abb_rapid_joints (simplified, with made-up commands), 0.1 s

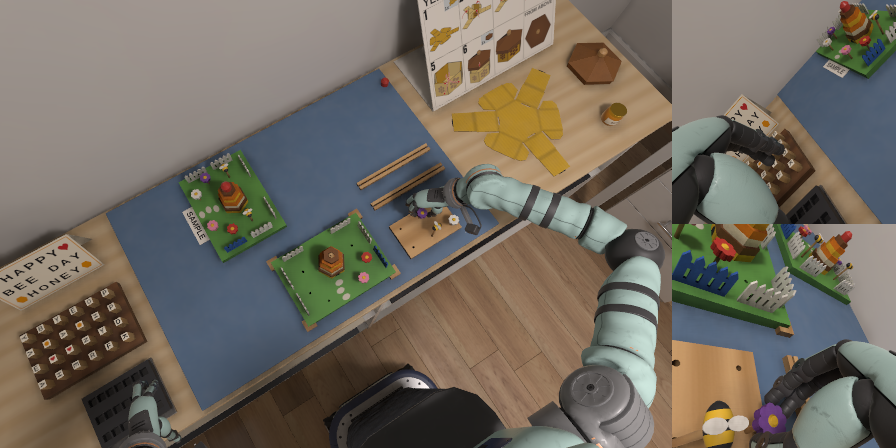R joints 44 70 -46 95 101 -53 -5, 524 -295 59, 0 0 -100, 71 71 0, 21, tips 13 21 105, 20 54 106, 6 54 106. L joints 17 122 -12 130 97 -49 65, 418 352 251, 0 0 -100, -100 0 0, 81, tips 13 10 103, 18 -89 104, 3 -89 105. Torso joints 243. Base. Camera 304 80 1098, 27 -17 -95, -52 -85 0
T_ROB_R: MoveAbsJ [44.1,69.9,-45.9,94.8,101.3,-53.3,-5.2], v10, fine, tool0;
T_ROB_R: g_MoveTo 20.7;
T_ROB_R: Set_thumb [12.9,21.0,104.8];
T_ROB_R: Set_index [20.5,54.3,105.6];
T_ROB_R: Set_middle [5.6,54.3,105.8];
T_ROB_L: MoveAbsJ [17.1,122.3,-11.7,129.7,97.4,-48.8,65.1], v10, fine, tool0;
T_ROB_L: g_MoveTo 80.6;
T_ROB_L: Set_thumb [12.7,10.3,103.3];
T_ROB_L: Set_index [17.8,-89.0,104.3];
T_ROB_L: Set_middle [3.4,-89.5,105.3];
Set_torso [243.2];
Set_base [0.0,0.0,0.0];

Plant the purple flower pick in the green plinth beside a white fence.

T_ROB_R: MoveAbsJ [45.6,71.7,-45.5,96.5,102.9,-55.2,-3.2], v80, fine, tool0;
T_ROB_R: g_MoveTo 5.4;
T_ROB_R: Set_thumb [12.9,26.3,103.7];
T_ROB_R: Set_index [19.5,52.8,104.6];
T_ROB_R: Set_middle [5.6,52.4,104.7];
T_ROB_L: MoveAbsJ [17.2,122.3,-11.9,129.8,97.4,-48.6,65.0], v10, fine, tool0;
